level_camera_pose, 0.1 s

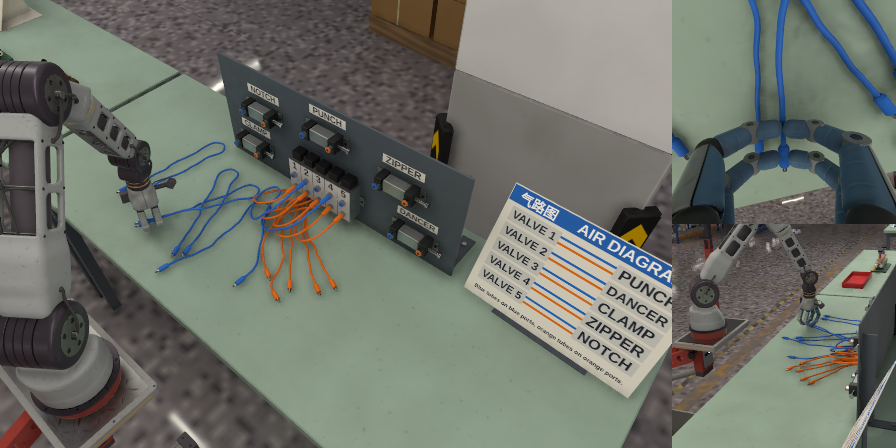R -536 1062 972, -8 100 1, 46 4 -89, 0, tips 19 -9 130, 18 7 129, -18 11 131, -18 -12 131. Base. Camera 1089, -2 74 67, 100 2 0
R366766493492600501546504411000t500500500i500500500m500500500r500500500 B500500500

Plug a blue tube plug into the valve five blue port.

R366763493493600499546502411000t500508495i500488493m500485491r500516491
